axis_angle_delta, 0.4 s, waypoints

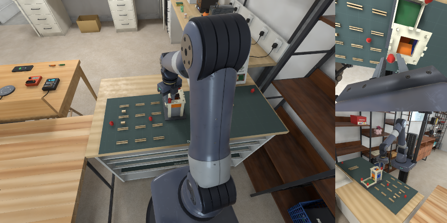R 499 11 181, 0 0 -100, 39 -92 0, 32. Base. Camera 13 137 747, 58 -14 -80, -23 -97 0

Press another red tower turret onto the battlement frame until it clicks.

position: 0.1 0.0 0.7; rotation: 0.07 1.00 -0.02 0.3; gripper: 3.5
base: 0.0 0.0 0.0
